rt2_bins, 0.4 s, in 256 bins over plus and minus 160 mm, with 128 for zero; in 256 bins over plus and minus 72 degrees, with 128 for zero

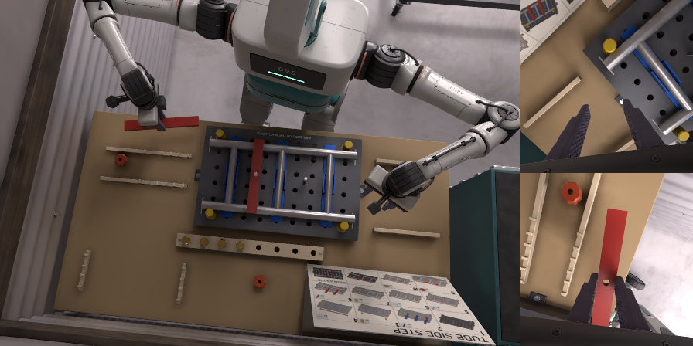R 317 -342 912, 0 0 -100, -93 -37 0, 30. L 360 340 951, 0 0 -100, -34 -94 0, 56. Base. Camera 659 95 2110, -23 -8 -97, -30 95 -1

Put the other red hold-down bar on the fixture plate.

0 135 217 146 128 128 164 254 128 128 128 128 128 128 143 128 128 128
